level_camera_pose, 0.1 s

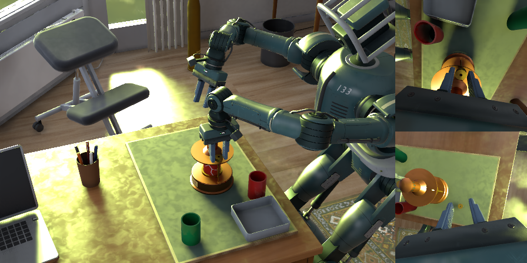R 9 1017 1546, -28 92 -26, -67 1 74, 36. L 61 1077 1329, 0 100 0, -94 0 -34, 30. Base. Camera 1973, 0 59 80, 100 0 0
R502754636472592474433501574036 L515769582500600500406500466030 B500500500

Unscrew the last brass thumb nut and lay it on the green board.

R502754637 L515769582500600500401500513030
